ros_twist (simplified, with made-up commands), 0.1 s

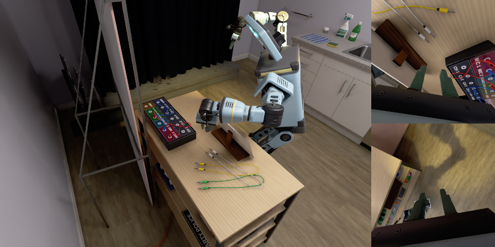R 443 -371 360, 25 0 -97, 1 -100 0, 33. L 361 542 231, 5 -33 -94, 99 14 0, 33. Base. Camera 126 1456 1086, 28 -70 -66, -93 -37 0

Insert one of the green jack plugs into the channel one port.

right_twist: {linear: {x: 0.000, y: 0.000, z: 0.000}, angular: {x: 0.00, y: 0.00, z: 0.00}}
right_gripper: {position: 0.033}
left_twist: {linear: {x: -0.053, y: 0.133, z: -0.097}, angular: {x: -0.30, y: -0.05, z: 1.01}}
left_gripper: {position: 0.033}
cmd_vel: {linear: {x: 0.000, y: 0.000}, angular: {z: 0.00}}
